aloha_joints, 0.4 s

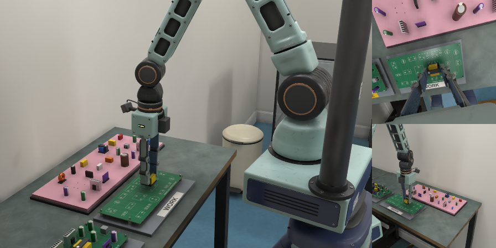R joints -3 25 14 128 -9 26 13, 397 113 53, 3 5 -100, 19 -98 -4, 37. Torso joints 355. Base. Camera -236 931 630, 49 -78 -39, -85 -53 0
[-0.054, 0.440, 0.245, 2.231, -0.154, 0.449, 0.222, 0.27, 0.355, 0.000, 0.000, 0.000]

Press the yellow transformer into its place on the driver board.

[-0.062, 0.459, 0.235, 2.233, -0.162, 0.427, 0.228, 0.00, 0.355, 0.000, 0.000, 0.000]
